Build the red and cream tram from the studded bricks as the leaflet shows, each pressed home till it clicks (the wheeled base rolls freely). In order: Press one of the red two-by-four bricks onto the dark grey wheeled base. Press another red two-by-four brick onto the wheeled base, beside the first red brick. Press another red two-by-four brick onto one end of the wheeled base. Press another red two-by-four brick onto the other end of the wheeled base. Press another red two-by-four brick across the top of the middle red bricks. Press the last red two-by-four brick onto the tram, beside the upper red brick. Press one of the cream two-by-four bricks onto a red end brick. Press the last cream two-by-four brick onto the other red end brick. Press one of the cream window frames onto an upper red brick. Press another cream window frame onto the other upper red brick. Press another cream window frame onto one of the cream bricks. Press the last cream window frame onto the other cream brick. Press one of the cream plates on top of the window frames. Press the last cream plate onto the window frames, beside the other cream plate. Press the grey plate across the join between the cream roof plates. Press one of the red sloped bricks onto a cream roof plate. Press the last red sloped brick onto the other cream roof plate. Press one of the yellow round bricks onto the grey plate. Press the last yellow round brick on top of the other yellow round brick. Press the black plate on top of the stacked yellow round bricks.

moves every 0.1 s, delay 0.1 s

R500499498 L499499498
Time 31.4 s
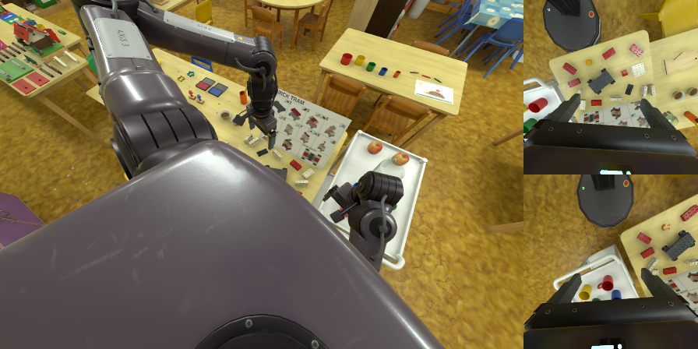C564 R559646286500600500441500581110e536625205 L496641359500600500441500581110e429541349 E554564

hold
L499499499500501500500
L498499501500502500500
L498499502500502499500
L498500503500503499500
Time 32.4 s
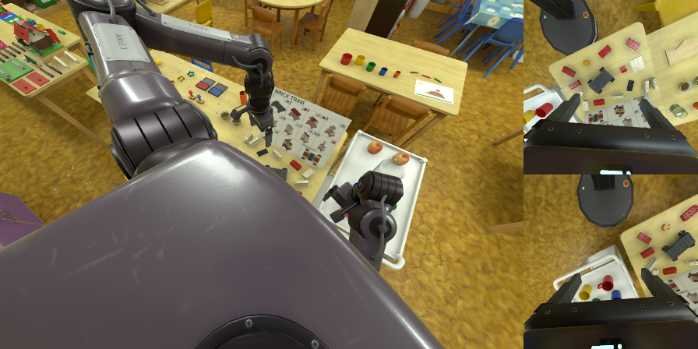C564 R559646286500600500441500581110e536625205 L495642364503600499453503588110e428543348 E554564

L498503507500511497500e497510498
L499503508500512497500e495512498
L501504508500514497500e499513500
L501505507499515497500e499514501
L502506508500516496500e500514500
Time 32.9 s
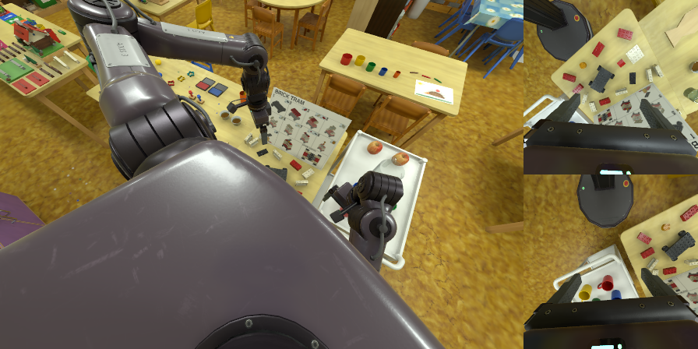C564 R559647286500600500441500581110e536625205 L495645370508600495478506597110e426549347 E554564

L504506508500518495500
L506506507500519495500
L508506507501520495500e504516503
L509506507502522495500e506512504
L511505508503523495500e509512505
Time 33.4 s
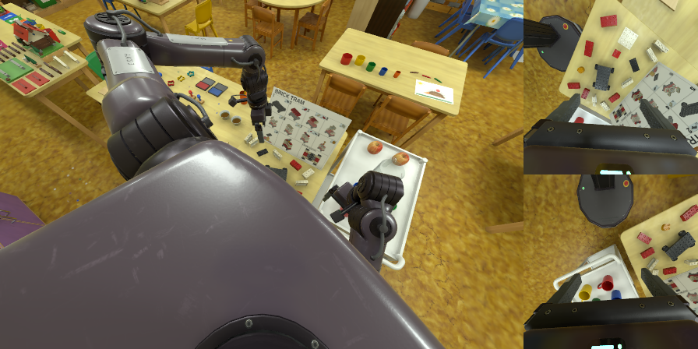C564 R559646286500600500441500581110e537625205 L499648374515599492512506599110e426554347 E554564

L512505508503524496500e510511505
L513504509503525495500e512509506
L514502511504525495500e513508506
L513501510505526496500e516506508
L514500511506526496500e515503507
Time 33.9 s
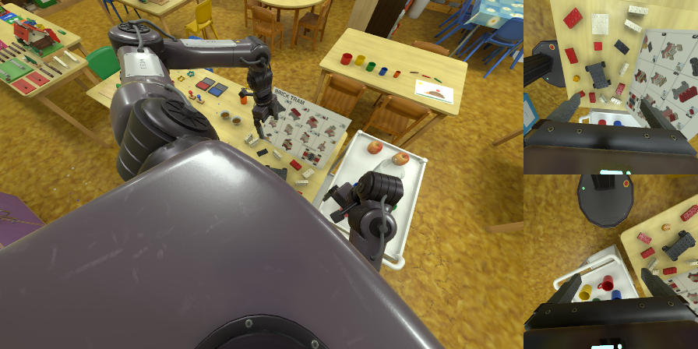C564 R559646286500600500441500581110e536625205 L506651380519598490557498582110e432559350 E554564

L514497514507526496500e517503508
L513495515507526497500e518500508
L513493517508526498500e518498507
L512491519509526498500e519495508
L510489519509525499500e517492507
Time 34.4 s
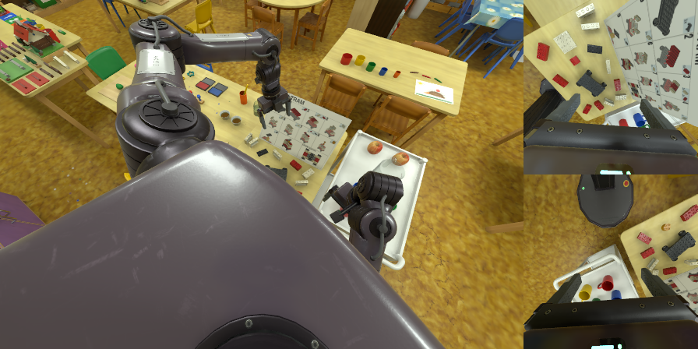C564 R559646286500600500441500581110e536625205 L513649390520598493589485543110e440559354 E554564

L508486521510524499500e515491506
L506483523510523500500e515490506
L505482523510522501500e516488506
L504480524510521502500e515487503
L502479523509519502500e514487503
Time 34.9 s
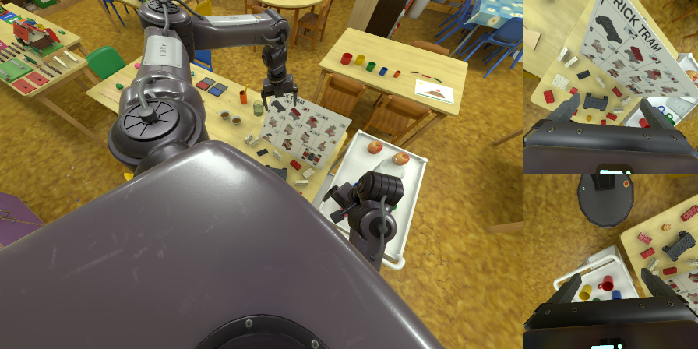C564 R559646286500600500441500581110e536625204 L517641403518598502598482496110e448553356 E554564

L500479523509517502500e511487502
L499478522509516503500e511487502
L498477520508515503500e509486501
L497479518508513503500e509489501
L496480517507511503500e506490500
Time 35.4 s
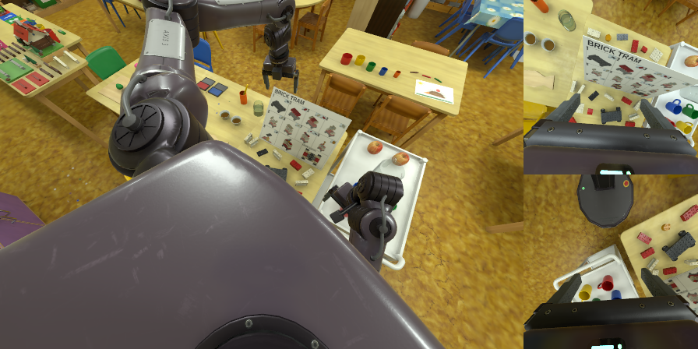C564 R559646286500600500441500581110e536625204 L517629416516598513592490463110e453545357 E554564

L497481515506510502500e507490500
L497483513505508502500e507491500
L496486510505506502500e505493500
L497488507504505502500
L498491504502503501500
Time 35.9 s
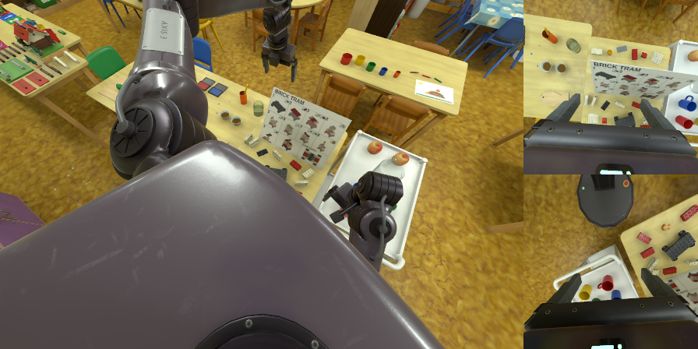C564 R559646286500600500441500581110e536625204 L515621424514597520585498448110e454540357 E554564

L499494501501502501500
hold
hold
L499499498
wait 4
L499498496
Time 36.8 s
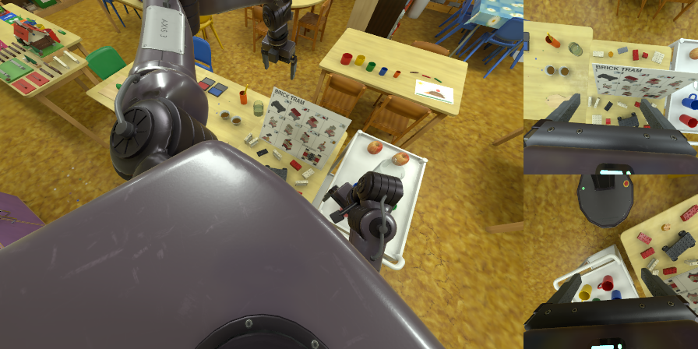C564 R559646286500600500441500581110e536625204 L515619425514597521584500445110e455539357 E554564

hold
hold
L500498498
hold
hold
R501498500501499499500
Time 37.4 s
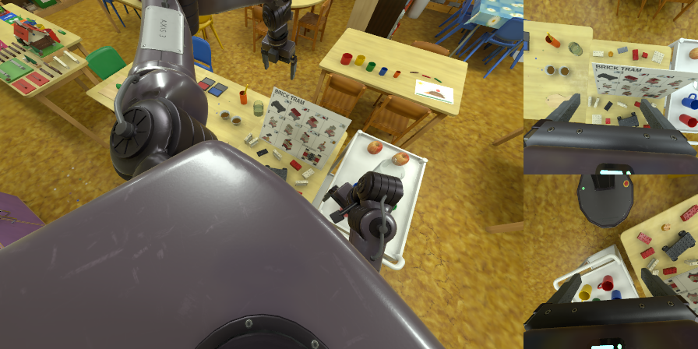C564 R559646286500600500441500581110e536625204 L515619425514597521584500445110e454539357 E554564

R504495504503497497500
R507492509504493494500
R510489515506490491500
R512485520508486488500
R512479524510483485500
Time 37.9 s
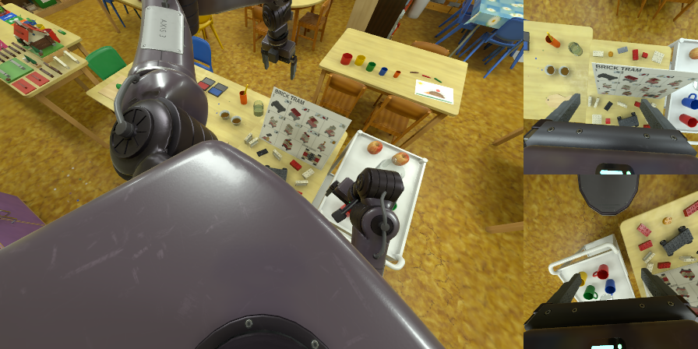C564 R562642292511599508431502573110e540624205 L515619425514597521584500445110e454539357 E554564

R512475528511480482500
R510472532511476480500
R507469533511473478500
R502466534510470476500
R496466533509467474500
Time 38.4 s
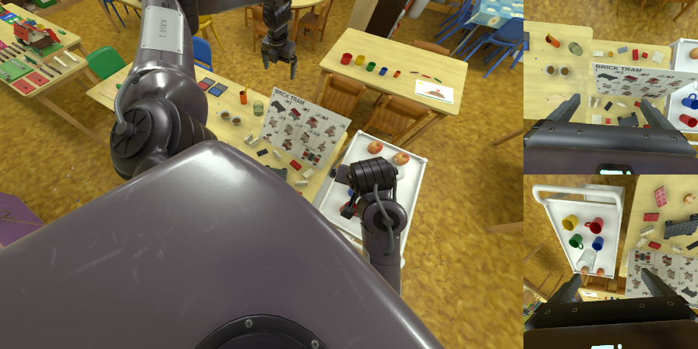C564 R568627310536585538410522537110e556620207 L515619425514597521584500445110e454539357 E554564

R490469529507465473500
R484474524505463473500
R480480519502462472500
R479489511499462471500
R479498503496461471500
